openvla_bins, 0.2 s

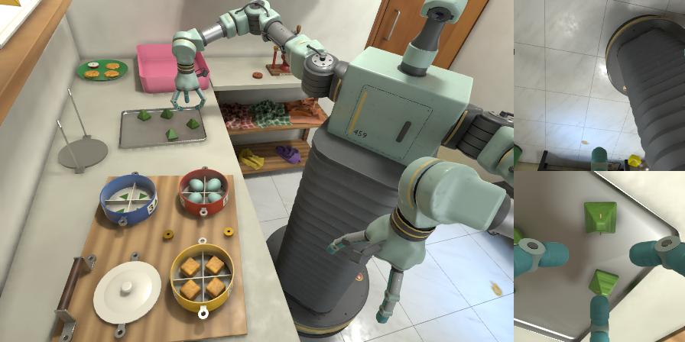R -273 -258 1137, -11 72 69, 31 68 -66, 56, tips 0 -36 137, 31 17 137, -31 18 137. L 222 194 549, -10 72 69, -83 -45 34, 142, tips 0 82 147, 71 -41 147, -71 -41 147. Base. Camera 732, 10 -72 -69

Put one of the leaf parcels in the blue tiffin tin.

126 139 137 128 128 128 101 128 128 128 128 128 128 128 128 128 128 128 128 128 128 128 255 128 128 128 128 128 128 128 128 128 128 128 128
